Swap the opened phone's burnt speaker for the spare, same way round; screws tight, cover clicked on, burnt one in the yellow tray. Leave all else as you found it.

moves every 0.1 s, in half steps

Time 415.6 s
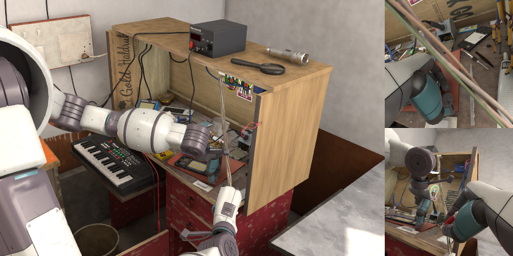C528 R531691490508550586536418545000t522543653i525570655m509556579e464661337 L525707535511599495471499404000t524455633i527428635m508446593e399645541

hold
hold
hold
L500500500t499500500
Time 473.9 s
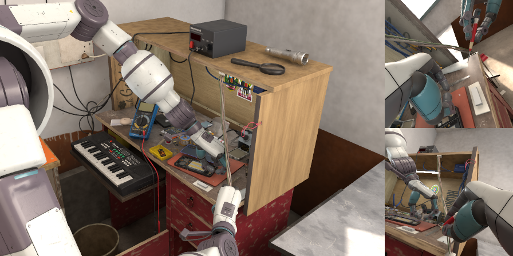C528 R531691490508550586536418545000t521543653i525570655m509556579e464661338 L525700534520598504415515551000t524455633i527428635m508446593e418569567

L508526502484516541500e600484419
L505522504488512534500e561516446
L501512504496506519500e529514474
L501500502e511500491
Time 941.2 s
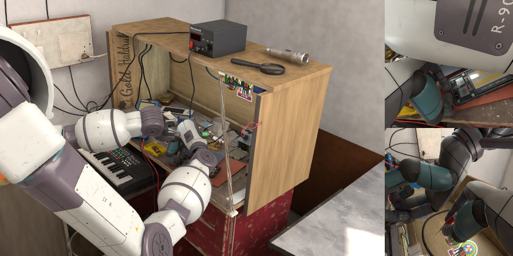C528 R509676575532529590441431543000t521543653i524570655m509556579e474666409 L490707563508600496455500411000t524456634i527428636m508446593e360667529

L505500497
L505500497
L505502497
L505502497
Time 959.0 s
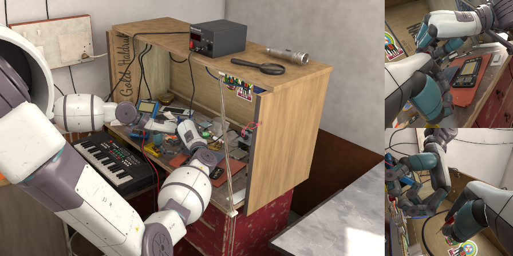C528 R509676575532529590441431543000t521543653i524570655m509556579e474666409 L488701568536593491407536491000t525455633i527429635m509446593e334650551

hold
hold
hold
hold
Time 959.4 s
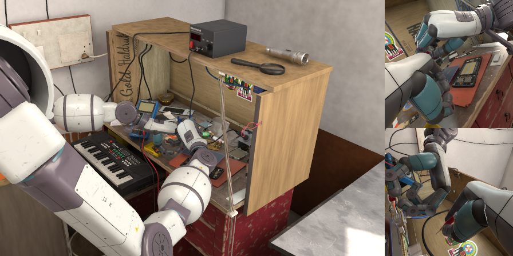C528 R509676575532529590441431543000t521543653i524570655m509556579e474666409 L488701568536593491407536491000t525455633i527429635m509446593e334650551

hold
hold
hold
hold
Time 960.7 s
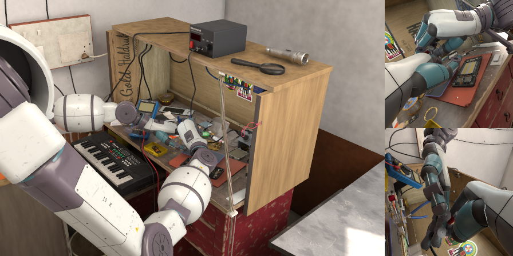C528 R509676575532529590441431543000t521543653i524570655m509556579e474666409 L488701568536593491407535491038t588394606i530335631m505336647e334650551

Lt488480485i503495496
Rt504509498 Lt492497500i498502503m500500499
Lt496517512i493542525m499548522
Lt488535517i493581529m500605505
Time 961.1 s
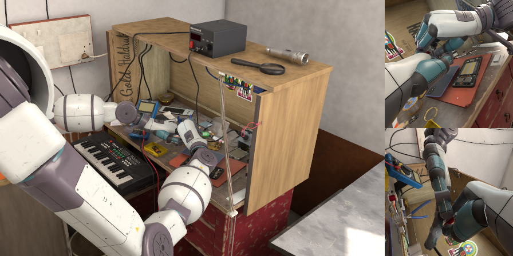C528 R509676575532529590441431543000t522543653i524570655m509556579e474666409 L488701568536593491407535491020t573378597i529343638m506332643e334650551

Lt475550511i496593517m502612461
Lt462551496i500566500m503571439
Lt471537493i502531495
Lt483520493i501511497
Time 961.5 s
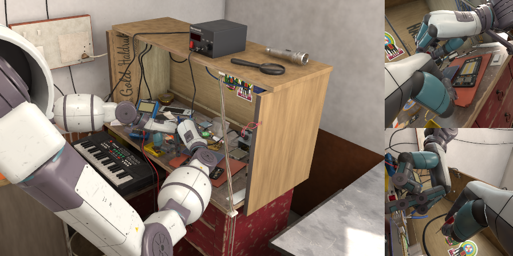C528 R509676575532529590441431543000t523543653i524570655m509556579e474666409 L488701568536593491407536491000t536442605i526437655m508445595e334650551

Lt491503493m500501496
Lt497502498
Lt498502499i500499500m500500499
Li499500500
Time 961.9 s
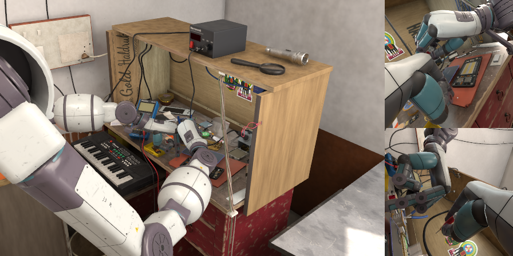C528 R509676575532529590441431543000t523543653i524570655m509556579e474666409 L488701568536593491407536491000t530445600i526439654m508446593e334650551

Li500501500
L499498496
Rt501509497 L496498491
L494496487
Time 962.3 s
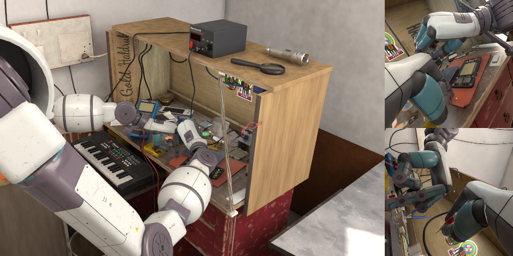C528 R509676575532529590441431543000t522543653i524570655m509556579e474666409 L488701567536593491407536491000t530446600i526439654m508446593e333650551

L495498489
L497500492
hold
L499504498
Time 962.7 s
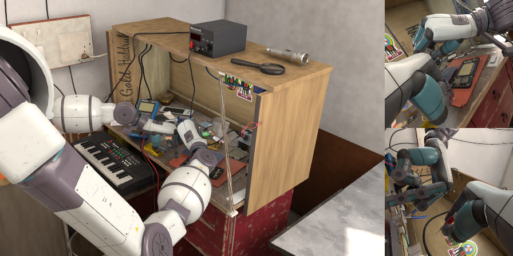C528 R509676575532529590441431543000t522543653i524570655m509556579e474666409 L487701565536593491407536491000t530446600i526440654m508446593e332651550

hold
L499504498
hold
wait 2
L503502501
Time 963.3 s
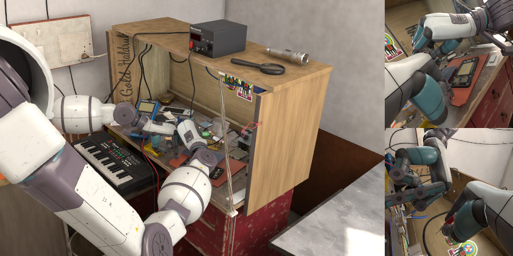C528 R509676575532529590441431543000t522543653i524570655m509556579e474666409 L487701565536593491407536491000t530446600i526440654m508446593e332651550

L504504502
hold
L500504500
hold
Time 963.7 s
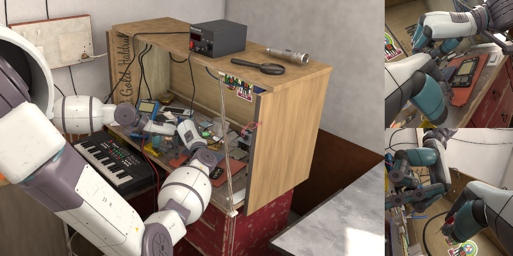C528 R509676575532529590441431543000t522543653i524570655m509556579e474666409 L488702565536593491407536491000t530446600i526440654m508446593e333651550

hold
hold
hold
hold
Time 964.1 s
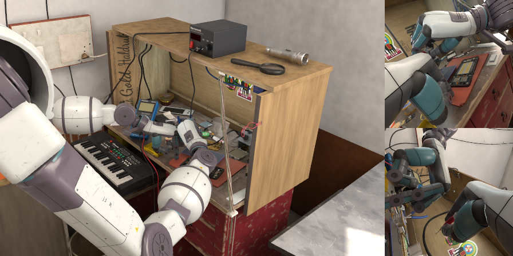C528 R509676575532529590441431543000t522543653i524570655m509556579e474666409 L487702565536593491407536491000t530446600i526440654m508446593e333651550

Rt500509497
L499500498
hold
hold
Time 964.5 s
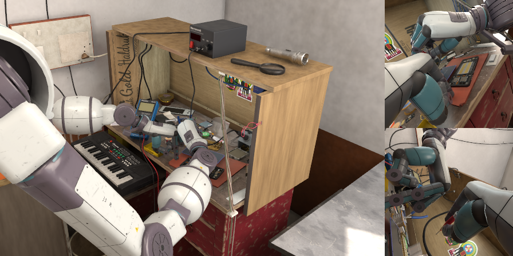C528 R509676575532529590441431543000t521543653i524570655m509556579e474666409 L487702565536593491407536491000t530446600i526440654m508446593e332651550

hold
hold
hold
hold
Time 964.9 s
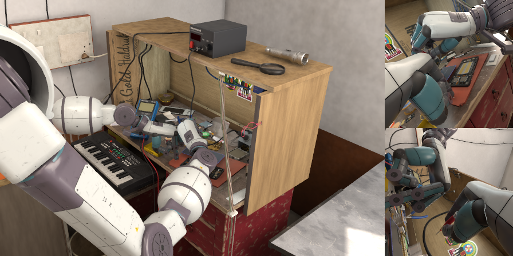C528 R509676575532529590441431543000t521543653i524570655m509556579e474666409 L487702565536593491407536491000t530446600i526440654m508446593e332651550

hold
hold
hold
hold
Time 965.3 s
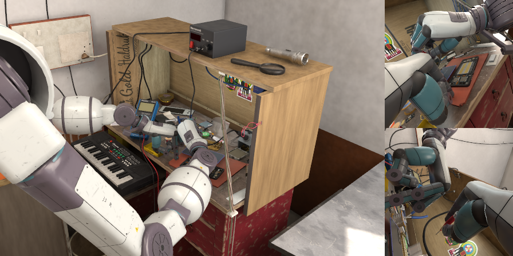C528 R509676575532529590441431543000t521543653i524570655m509556579e474666409 L487702565536593491407536491000t530446600i526440654m508446593e332651550

hold
hold
hold
hold
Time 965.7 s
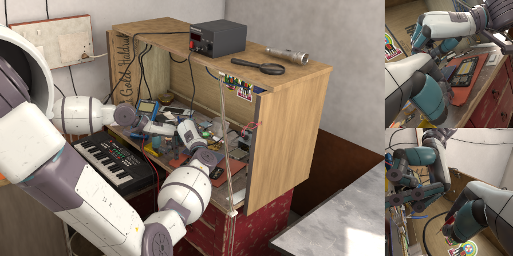C528 R509676575532529590441431543000t521543653i524570655m509556579e474666409 L487702565536593491407536491000t530446600i526440654m508446593e332651550

hold
hold
hold
hold
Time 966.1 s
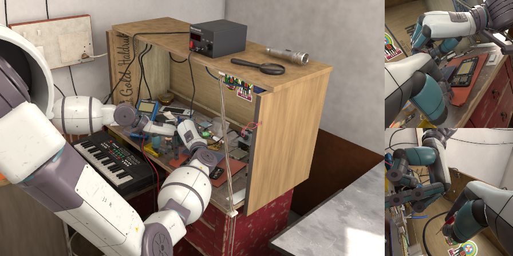C528 R509676575532529590441431543000t521543653i524570655m509556579e474666409 L487702565536593491407536491000t530446600i526440654m508446593e332651550

hold
hold
L498502501
L497502499
hold
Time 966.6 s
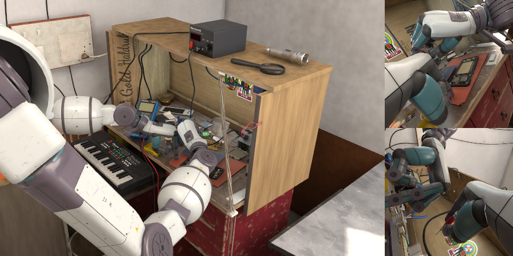C528 R509676575532529590441431543000t521543653i524570655m509556579e474666409 L487703565536593491407536491000t530446600i526440654m508446593e332651550

hold
hold
hold
L500498500
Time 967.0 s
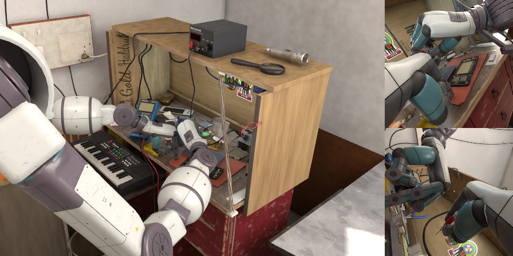C528 R509676575532529590441431543000t521543653i524570655m509556579e474666409 L487703565536593491407536491000t530446600i526440654m508446593e332651550

L500496500
L501494502
L501492502
L503494505
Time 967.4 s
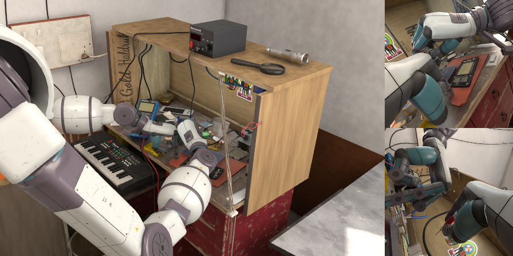C528 R509676575532529590441431543000t521543653i524570655m509556579e474666409 L487702565536593491407536491000t530446600i526440654m508446593e332651550

L503498508
L502500511
L501500509
hold
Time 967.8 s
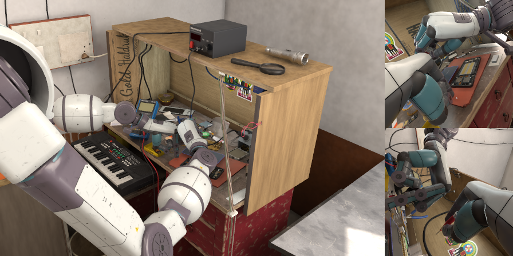C528 R509676575532529590441431543000t521543653i524570655m509556579e474666409 L488701567536593491407536491000t530446600i526440654m508446593e333650551

L499500503
hold
L500500500
hold
hold
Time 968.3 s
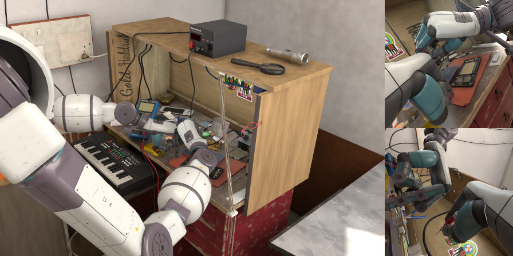C528 R509676575532529590441431543000t521543653i524570655m509556579e474666409 L488701567536593491407536491000t530446600i526440654m508446593e333650551

L498500494
L498502487
L498504487
L497504492
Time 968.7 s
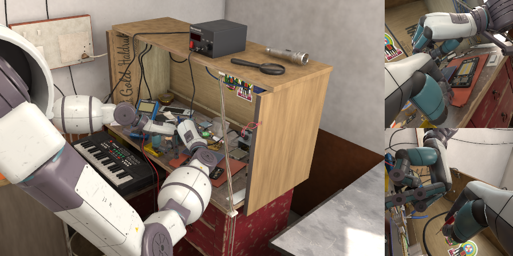C528 R509676575532529590441431543000t521543653i524570655m509556579e474666409 L487702565536593491407536491000t530446600i526440654m508446593e332651550

hold
L500504500
hold
hold
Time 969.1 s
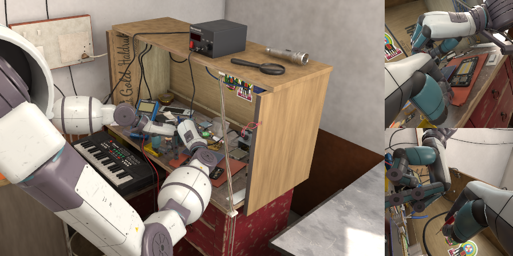C528 R509676575532529590441431543000t521543653i524570655m509556579e474666409 L487702565536593491407536491000t530446600i526440654m508446593e332651550

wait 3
L500502500
hold
L500502500
hold
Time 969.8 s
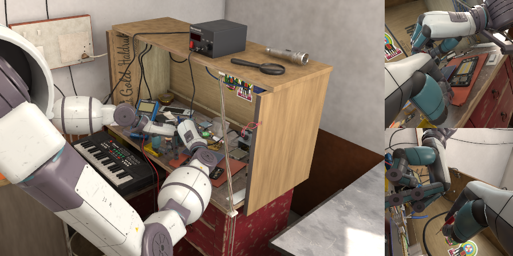C528 R509676575532529590441431543000t521543653i524570655m509556579e474666409 L487703565536593491407536491000t530446600i526440654m508446593e332651550

hold
hold
hold
hold
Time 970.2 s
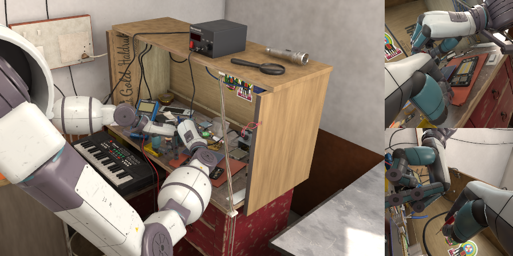C528 R509676575532529590441431543000t521543653i524570655m509556579e474666409 L487703565536593491407536491000t530446600i526440654m508446593e332651550

L499500498
hold
L499500498
hold
